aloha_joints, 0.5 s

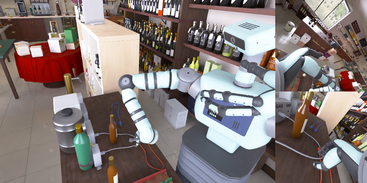R joints 72 60 -115 122 -147 111 0, 268 -347 65, 16 -19 -97, -59 -81 6, 27, tips 12 20 104, 18 59 106, 4 59 106. L joints 89 71 -34 98 138 -66 122, 427 94 698, -17 -99 -4, -90 14 42, 81, tips 13 10 103, 18 -89 104, 3 -89 105. Torso joints 371. Base. Camera 713 198 822, -55 -67 -50, -78 63 2
[1.551, 1.237, -0.591, 1.719, 2.402, -1.149, 2.134, 1.00, 0.013, 0.010, 0.103, 0.018, -0.089, 0.104, 0.003, -0.089, 0.105, 1.264, 1.040, -2.013, 2.126, -2.572, 1.938, -0.005, 0.33, 0.012, 0.020, 0.104, 0.018, 0.059, 0.106, 0.004, 0.059, 0.106, 0.371, 0.000, 0.000, 0.000]

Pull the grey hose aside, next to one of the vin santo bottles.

[1.551, 1.237, -0.591, 1.718, 2.401, -1.149, 2.134, 1.00, 0.013, 0.010, 0.103, 0.018, -0.089, 0.104, 0.003, -0.089, 0.105, 1.177, 1.014, -2.016, 2.006, -2.591, 1.851, -0.009, 0.34, 0.012, 0.019, 0.104, 0.018, 0.059, 0.106, 0.004, 0.059, 0.105, 0.371, 0.000, 0.000, 0.000]
